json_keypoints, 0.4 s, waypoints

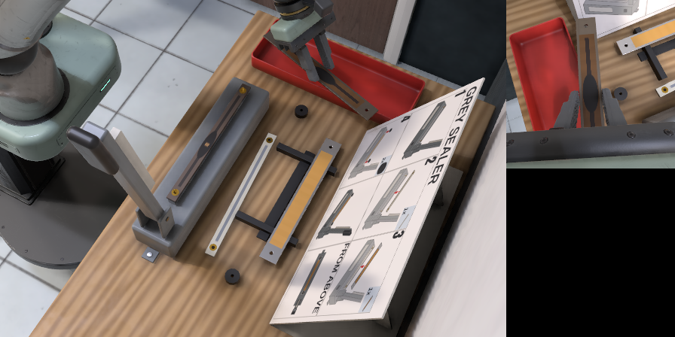R 584 236 84, 52 -17 -84, -30 -95 1, 31. Camera 838 -514 1097, -23 43 -87, 88 47 0
{"arm": {"points": [521.9, 256.9, 184.1, 591.8, 260.6, 83.4, 576.3, 212.1, 83.7]}}

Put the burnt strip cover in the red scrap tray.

{"arm": {"points": [537.2, 285.9, 166.4, 604.2, 302.7, 66.2, 602.0, 261.8, 66.2]}}
